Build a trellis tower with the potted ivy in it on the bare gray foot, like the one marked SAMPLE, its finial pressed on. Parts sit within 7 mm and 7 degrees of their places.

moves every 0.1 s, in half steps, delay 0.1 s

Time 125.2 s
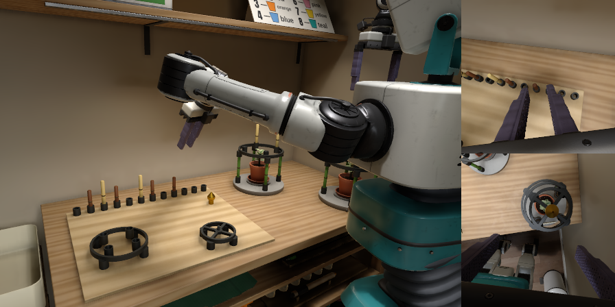C516 R620519509500600500596500528128e682475474 L462576505461587531562500579030e479512410

L413554463501488501500
L415556461500490500500
L422554463500492500500
L432550467500494500500
L449540475500496503500
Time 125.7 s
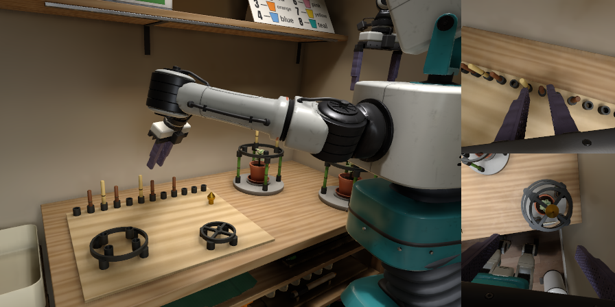C516 R620519509500600500596500528128e682475474 L440590495459587527555500584030e475519403

L466530483500496503500
L483516492
hold
hold
hold
L496510504
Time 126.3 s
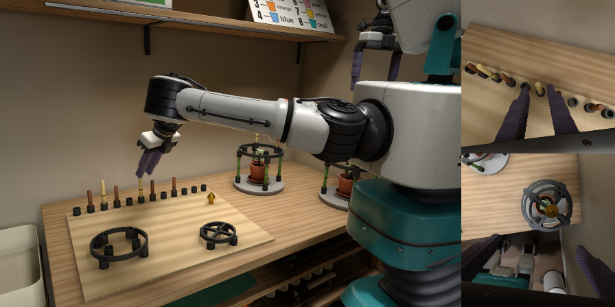C516 R620519509500600500596500528128e682475474 L435594493457586527553500585030e475521402

L490522507
L485532510
L482536513e506502525
L485532510e504506521
L489522509e503508517
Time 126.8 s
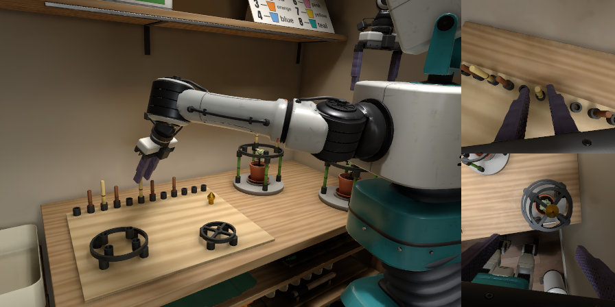C516 R620519509500600500596500528128e682475474 L431602495457587526553500585030e476523407

L494512503
L499502501
hold
L500500500500500500470
hold
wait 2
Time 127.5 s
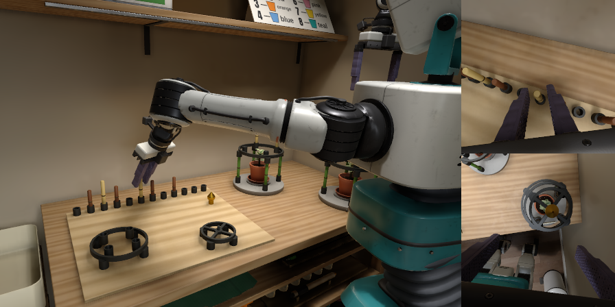C516 R620519509500600500596500528128e682475474 L430604496457586527553500585030e476523408

hold
hold
hold
hold
L500484500
L501466499
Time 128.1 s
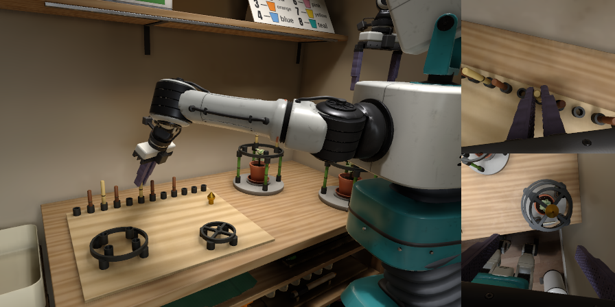C516 R620519509500600500596500528128e682475474 L431604496457586526553500585011e476523408

L504448493
L513434484
L535426473499502499500
L556426468499504499500
L571426482499504499500
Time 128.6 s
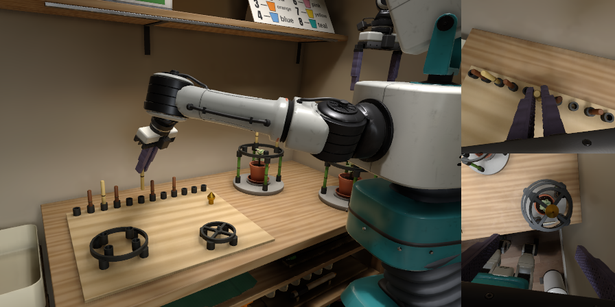C516 R620519509500600500596500528128e682475474 L436587491458586527554500584011e475519398

L578428501499504499500
L581434523499506499500e509466517
L582440542499506499500
L583448553500506500500
L581454560500506500500
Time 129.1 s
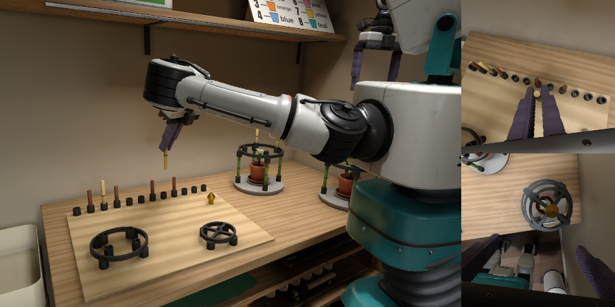C516 R620519509500600500596500528128e682475474 L457569496459587529558500581011e477511403

L578462566500506500500
L579468571500506500500
L579472574500506500500
L579478574500508500500e546474573
L579482574501508499500e550478572
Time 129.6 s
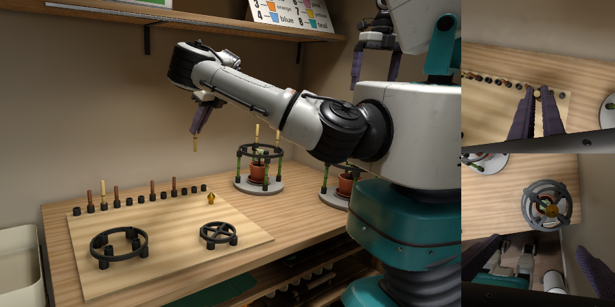C516 R620519509500600500596500528128e682475474 L479559515461587531563501578011e487503423

L579486574501506499500e554486570
L581492574503506500500e559494572
L583498573501506501500e564498569
L583502570501506501500
L583506567
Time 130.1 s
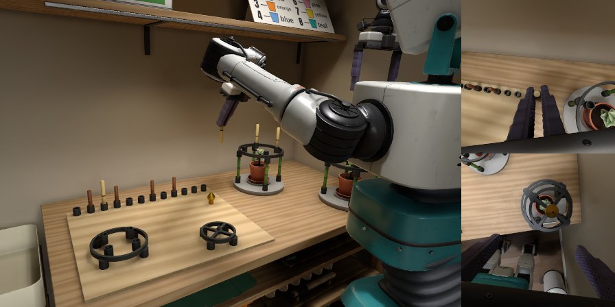C516 R620519509500600500596500528128e682475474 L501557535463587533567500574011e505501443

L576512557503504500500
L566514545501504499500
L547516529500504500500
L531514519
L516510510
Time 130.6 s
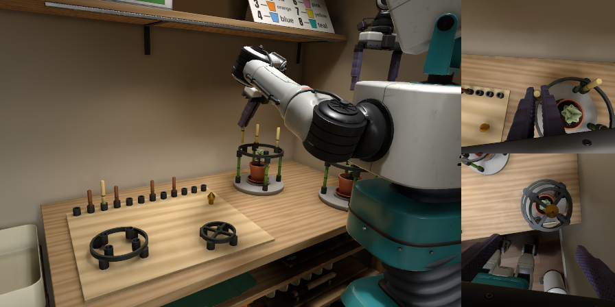C516 R620519509500600500596500528128e682475474 L519561547464587534570501572011e519505454

hold
hold
hold
hold
L500504500
